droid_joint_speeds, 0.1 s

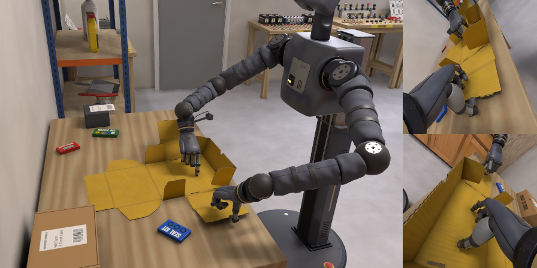R joints 54 18 -65 74 80 -63 -47, 538 15 15, 1 0 -100, 3 100 0, 59, tips 15 -4 124, 15 97 125, 6 43 74, -10 41 66, -22 39 59. L joints 41 62 -58 83 115 -48 -79, 528 317 15, 18 -10 -98, -30 94 -15, 30, tips 15 -15 108, 16 -77 107, 6 -44 74, -10 -40 66, -21 -39 59. Torso joints 680. Base. Camera 929 1198 778, -30 -84 -45, -95 32 4

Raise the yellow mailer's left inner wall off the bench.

[0.00, 0.00, 0.00, -0.01, 0.00, 0.00, -0.01, 0.54, 0.000, 0.010, 0.007, 0.000, 0.000, 0.000, 0.000, 0.000, 0.000, 0.000, 0.000, 0.000, 0.000, 0.000, 0.000, 0.11, 0.08, 0.03, 0.18, -0.08, -0.07, 0.23, 0.73, 0.002, -0.009, 0.001, 0.000, 0.000, 0.000, 0.000, 0.000, 0.000, 0.000, 0.000, 0.000, 0.000, 0.000, 0.000, 0.000, 0.000, 0.000, 0.00]
